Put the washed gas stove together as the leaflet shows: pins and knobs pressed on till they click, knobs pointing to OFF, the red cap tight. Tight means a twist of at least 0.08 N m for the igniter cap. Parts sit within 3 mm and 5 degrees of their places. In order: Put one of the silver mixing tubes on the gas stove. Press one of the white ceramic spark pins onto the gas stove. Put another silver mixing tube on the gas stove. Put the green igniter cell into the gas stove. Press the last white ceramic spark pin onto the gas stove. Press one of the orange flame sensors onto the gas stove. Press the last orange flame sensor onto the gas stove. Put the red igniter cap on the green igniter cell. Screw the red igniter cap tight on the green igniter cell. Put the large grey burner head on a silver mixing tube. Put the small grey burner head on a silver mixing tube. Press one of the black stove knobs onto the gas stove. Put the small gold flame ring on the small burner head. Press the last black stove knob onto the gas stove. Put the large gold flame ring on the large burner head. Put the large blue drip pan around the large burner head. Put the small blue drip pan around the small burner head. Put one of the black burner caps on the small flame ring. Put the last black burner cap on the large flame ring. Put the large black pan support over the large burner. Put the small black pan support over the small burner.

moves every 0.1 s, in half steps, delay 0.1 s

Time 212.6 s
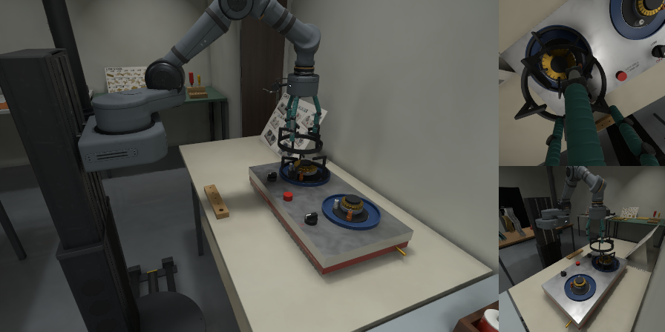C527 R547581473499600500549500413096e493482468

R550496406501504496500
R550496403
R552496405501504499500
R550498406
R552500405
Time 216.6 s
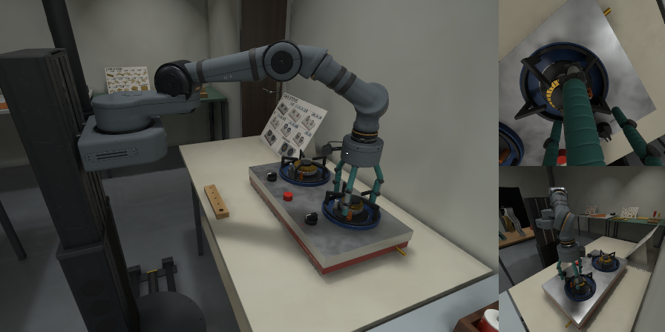C527 R577613416501600501545501411106e524516428

R496440499
R486424494499500501500
R460424483
R432438475
R412462467
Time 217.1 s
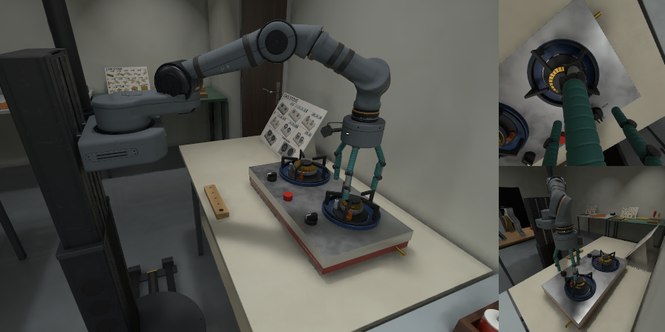C527 R573598415501600500545500411106e519503429

R405484465
R408494465
R419496468e452470495
R438496475500500503500
R459498485
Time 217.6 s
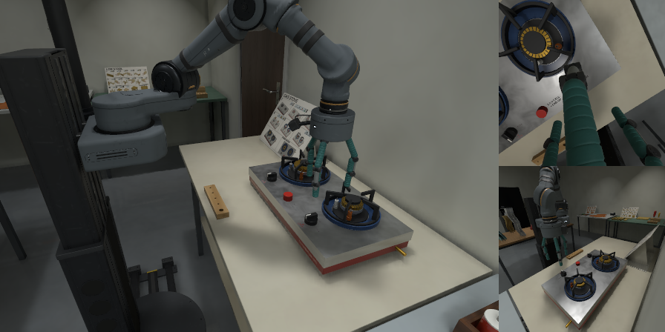C527 R550592406502600501545500411106e503488428

R479500493
hold
hold
hold
hold
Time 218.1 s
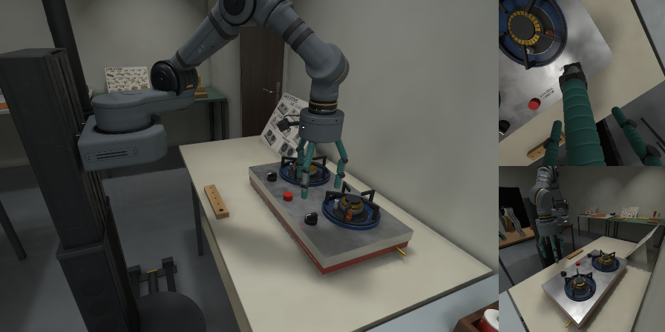C527 R544591404501600501545500411106e499486427

hold
R501502499
hold
hold
hold
hold
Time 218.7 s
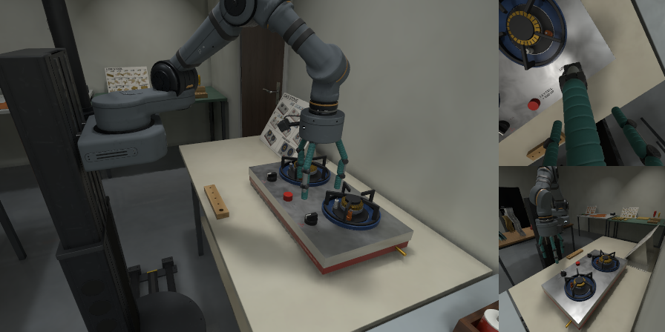C527 R544592404500600501545500411106e500487427

hold
hold
hold
hold
hold
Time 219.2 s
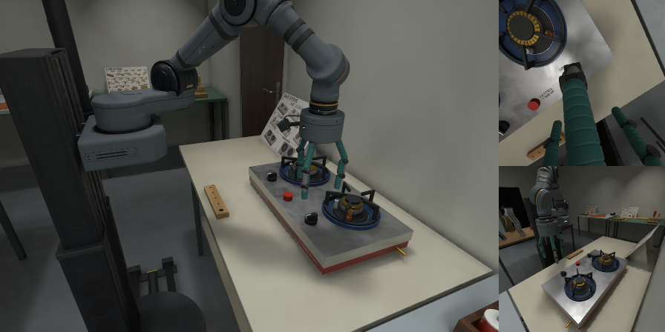C527 R544592404500600501545500411106e500486427

done
